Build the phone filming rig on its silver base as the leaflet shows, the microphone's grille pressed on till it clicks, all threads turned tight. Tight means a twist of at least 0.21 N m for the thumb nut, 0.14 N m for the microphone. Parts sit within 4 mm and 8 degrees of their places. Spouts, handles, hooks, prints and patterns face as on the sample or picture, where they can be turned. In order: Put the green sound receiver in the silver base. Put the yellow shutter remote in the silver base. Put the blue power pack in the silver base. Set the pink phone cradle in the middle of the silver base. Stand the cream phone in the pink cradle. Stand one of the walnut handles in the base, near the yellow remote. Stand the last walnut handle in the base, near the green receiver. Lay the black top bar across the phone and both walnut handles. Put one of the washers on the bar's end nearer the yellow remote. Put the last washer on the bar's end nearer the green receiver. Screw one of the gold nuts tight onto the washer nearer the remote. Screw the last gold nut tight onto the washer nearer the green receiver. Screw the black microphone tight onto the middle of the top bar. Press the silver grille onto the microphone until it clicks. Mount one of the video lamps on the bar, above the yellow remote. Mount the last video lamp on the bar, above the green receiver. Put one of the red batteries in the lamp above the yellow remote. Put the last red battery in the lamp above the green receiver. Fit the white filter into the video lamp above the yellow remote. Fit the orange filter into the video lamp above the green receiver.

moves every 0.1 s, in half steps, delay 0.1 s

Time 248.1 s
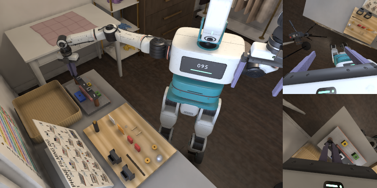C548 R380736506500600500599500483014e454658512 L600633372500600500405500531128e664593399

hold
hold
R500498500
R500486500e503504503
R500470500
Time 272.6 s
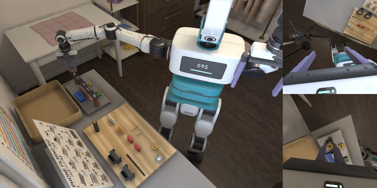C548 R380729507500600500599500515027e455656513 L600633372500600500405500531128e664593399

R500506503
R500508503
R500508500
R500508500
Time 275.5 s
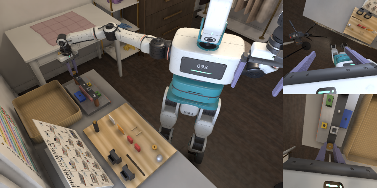C548 R380734507500600500418500443027e455656512 L600633372500600500405500531128e664594399

R501500501500608500500
R501500501500608500500e500500503
R501500501500608500500
R501500501500608500500
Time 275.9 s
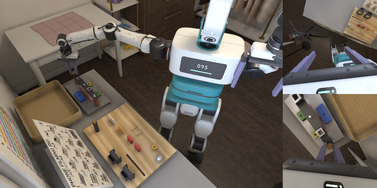C548 R380734507500600500402500522027e455656512 L600633372500600500405500531128e664593399

R501500501500608500500e500500503
R501500501500608500500
R501500501500602500500
R501500501500564500500
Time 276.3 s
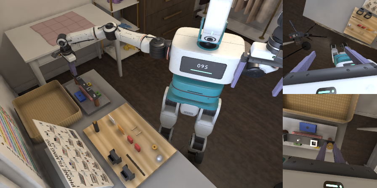C548 R380734507500600500449500586027e455655512 L600633372500600500405500531128e664593399

R501500501500522500500
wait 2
R501500501500500500510
R501500501500500500509
hold
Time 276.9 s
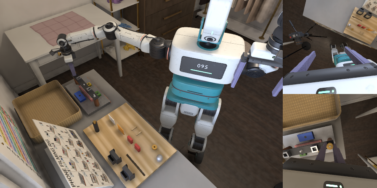C548 R380734507500600500466500594027e455655512 L600633372500600500405500531128e664593399

hold
hold
hold
R499500499500474500500
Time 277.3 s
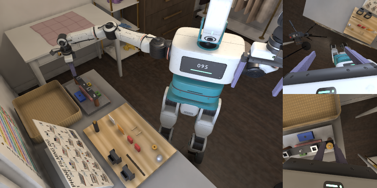C548 R381734507500600500466500594036e455655512 L600633372500600500405500531128e664593399

R500500500500430500500e499506501
R500500500500400500500
R500500500500390500500
R500500500500390500500
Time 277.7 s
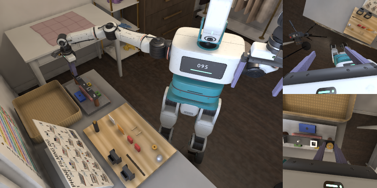C548 R380734507500600500422500562036e455655512 L600633372500600500405500531128e664593399

R500500500500390500500e500506503
R500500500500390500500
R500500500500390500500
R500500500501390501500
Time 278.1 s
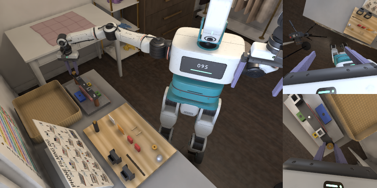C548 R381734507500600500401500484036e455656512 L600633372500600500405500531128e664593399

R500500500500390500500e501504504
R500500500500390500500
R499500499500390500500
R500500500500390500500e500504503
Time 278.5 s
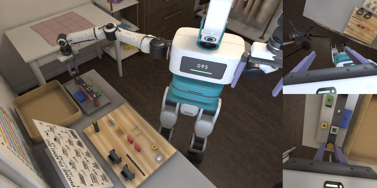C548 R380734507500600500446500416036e455656512 L600633372500600500405500531128e664593399

R500500500500390500500
R500500500500390500500
R500500500500390500500
R500500500500390500500e501506501 Le500498500
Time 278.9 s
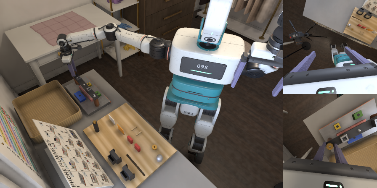C548 R381734507500600500526500404036e455657512 L600633372500600500405500531128e664594399

R500500500500388500500
R500500500500388500500
R500500500500390500500
R500500500499390499500e499506499 Le500498500
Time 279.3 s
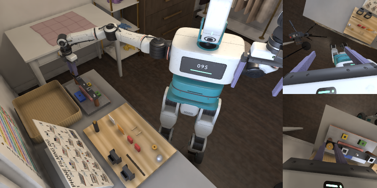C548 R381734507500600500590500456036e455657513 L600633372500600500405500531128e664593399

R500500500499390499500
R500500500500390500500
R500500500500390500500
R500500500500390500500e501504499
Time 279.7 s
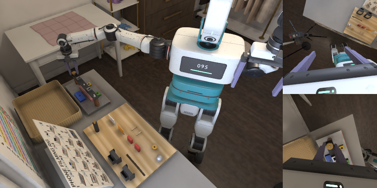C548 R380734507500600500593500537036e455657512 L600633372500600500405500531128e664593399

R500500500500390500500
R500500500500414500500
R500500500500460500500
R500500500500490500500
